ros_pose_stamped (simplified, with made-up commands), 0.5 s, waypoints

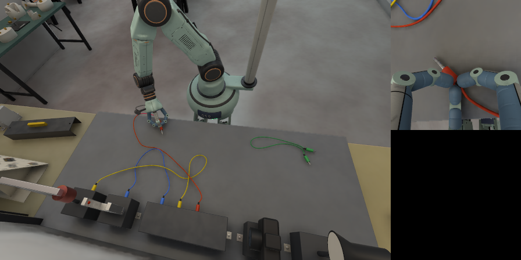R 225 -230 7, 54 29 -79, -69 -38 -61, 8, tips 0 -13 131, 10 5 131, -10 5 131. Base. Camera 683 114 753, -51 -18 -84, -18 98 -9
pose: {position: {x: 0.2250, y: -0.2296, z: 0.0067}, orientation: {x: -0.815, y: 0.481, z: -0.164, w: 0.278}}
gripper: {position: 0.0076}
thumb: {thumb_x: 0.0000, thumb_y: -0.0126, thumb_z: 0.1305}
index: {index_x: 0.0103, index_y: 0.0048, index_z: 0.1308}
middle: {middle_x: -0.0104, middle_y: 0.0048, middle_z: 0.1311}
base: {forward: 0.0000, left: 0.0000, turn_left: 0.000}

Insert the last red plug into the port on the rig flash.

pose: {position: {x: 0.2259, y: -0.2297, z: 0.0085}, orientation: {x: -0.815, y: 0.481, z: -0.165, w: 0.278}}
gripper: {position: 0.0000}
thumb: {thumb_x: 0.0000, thumb_y: -0.0100, thumb_z: 0.1307}
index: {index_x: 0.0053, index_y: 0.0031, index_z: 0.1291}
middle: {middle_x: -0.0042, middle_y: 0.0023, middle_z: 0.1283}
